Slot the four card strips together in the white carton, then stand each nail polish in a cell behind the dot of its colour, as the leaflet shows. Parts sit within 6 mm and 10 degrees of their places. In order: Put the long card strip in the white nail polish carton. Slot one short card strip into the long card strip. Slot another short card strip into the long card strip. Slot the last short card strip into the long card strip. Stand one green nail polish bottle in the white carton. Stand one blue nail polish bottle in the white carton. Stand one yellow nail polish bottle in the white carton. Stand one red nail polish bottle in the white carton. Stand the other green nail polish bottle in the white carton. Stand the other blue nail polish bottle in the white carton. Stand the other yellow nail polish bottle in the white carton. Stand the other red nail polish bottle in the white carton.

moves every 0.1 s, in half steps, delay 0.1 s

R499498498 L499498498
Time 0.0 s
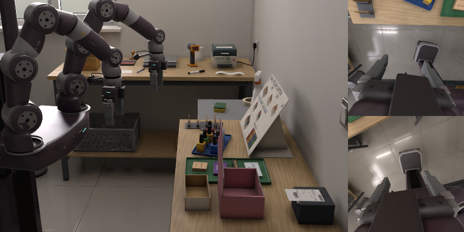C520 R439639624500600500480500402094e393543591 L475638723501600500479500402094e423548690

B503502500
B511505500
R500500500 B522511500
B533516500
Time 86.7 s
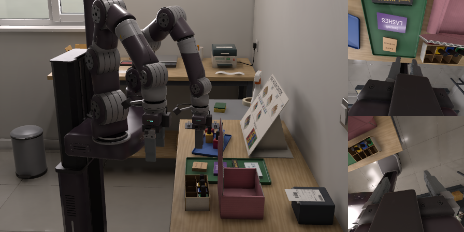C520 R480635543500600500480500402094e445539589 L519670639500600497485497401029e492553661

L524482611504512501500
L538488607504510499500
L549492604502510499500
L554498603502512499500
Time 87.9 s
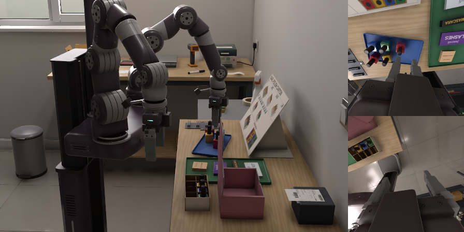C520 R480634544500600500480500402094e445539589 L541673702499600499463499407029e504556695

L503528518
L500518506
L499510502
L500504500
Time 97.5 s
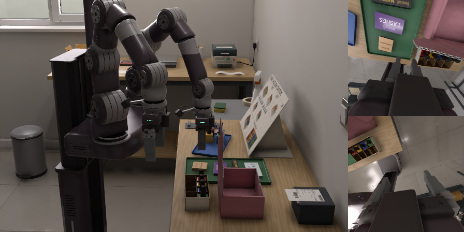C520 R480634544500600500480500402094e445539589 L521670635500600497495497400029e492554661

L535504612502506501500
L532504613502506499500
L533506611504506499500
L533508611504506499500
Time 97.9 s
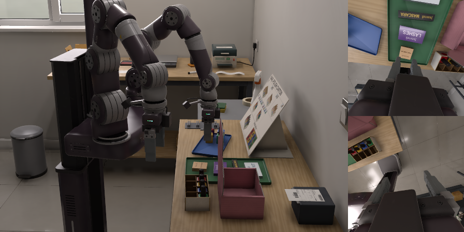C520 R480635544500600500480500402094e445539589 L529671658499600497491497400029e496553673

L533508611502506499500
L533508611502506499500
L532508613504506499500
L530510613504506499500
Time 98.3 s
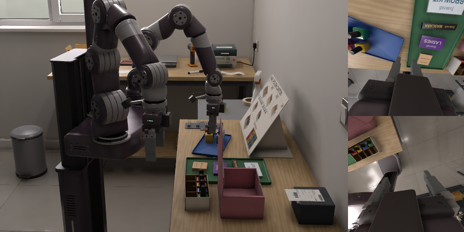C520 R480635544500600500480500402094e445539589 L536673684499600498486498401029e502555688

L531512611502506499500
L530512606502506499500
L527512601504504499500
L523512586504504499500
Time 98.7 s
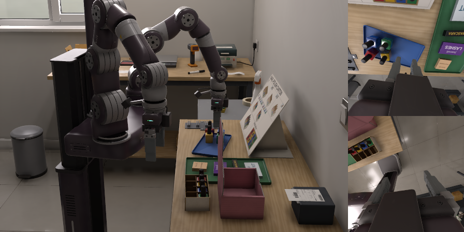C520 R480634544500600500480500402094e445539589 L542675704500600498482498402029e506558697

L519512566
L511512541
L504512522
L502510509
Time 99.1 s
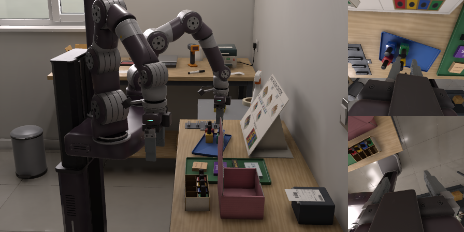C520 R480634544500600500480500402094e445539589 L546677718499600499480499402029e509562705

L499506502
hold
hold
hold
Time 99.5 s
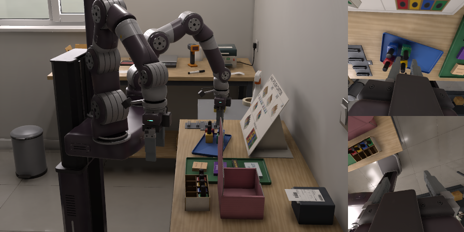C520 R480634544500600500480500402094e445539589 L546679719500600500480500402029e510564706

hold
hold
L498500499
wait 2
L498498499
hold
L498502499
L500520500500502500500
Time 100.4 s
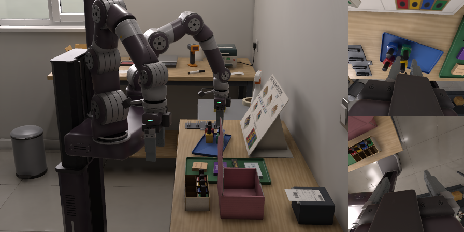C520 R480634544500600500480500402094e445539589 L546679719500600500480500402029e510564706

L502538501
L502536501
L500524500
L498510499
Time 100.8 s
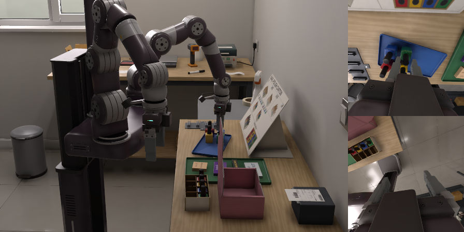C520 R480634544500600500480500402094e445539589 L547687719499600500479500402029e514569707

hold
hold
L498498501500500500470
hold
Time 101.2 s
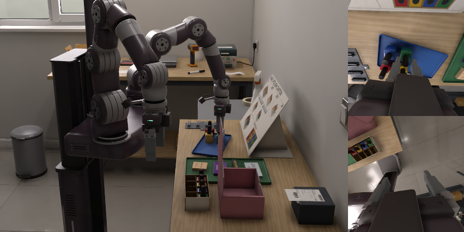C520 R480634544500600500480500402094e445539589 L547687719500600500479500402029e514569707

L500498500
hold
hold
hold
L498470499
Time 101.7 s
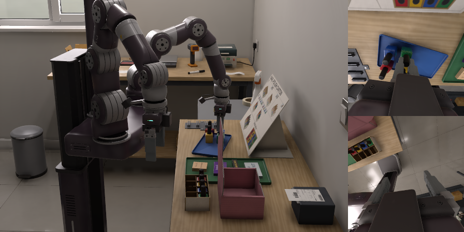C520 R480634544500600500480500402094e445539589 L547687719499600500479500402015e514569707

L498438499
L498410499
L495400495
L484418462
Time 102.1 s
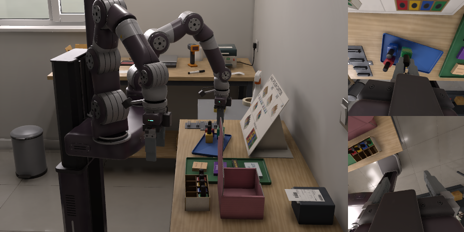C520 R480634544500600500480500402094e445539589 L547673719500600500479500402015e506559704

L473450426500498500500
L465476403500496500500
L462488393498494499500
L460492393
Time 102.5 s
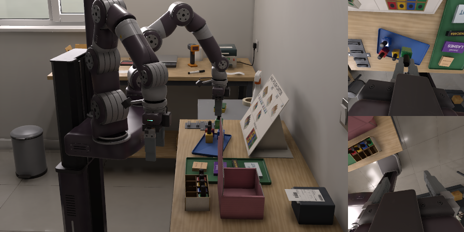C520 R480634544500600500480500402094e445539589 L542664706500600501481501402015e499553696

L458494392498496501500
L458496394498496501500
L458496394498494501500
L456496394
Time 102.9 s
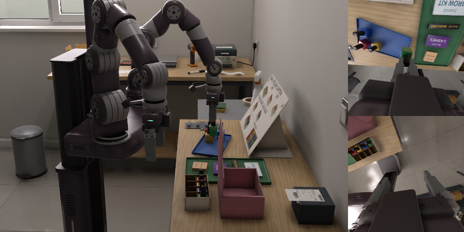C520 R480634544500600500480500402094e445539589 L534663683501600501484501401015e493549685

L454496393498496501500
L452496393498496501500
L453498397498494501500
L457500396
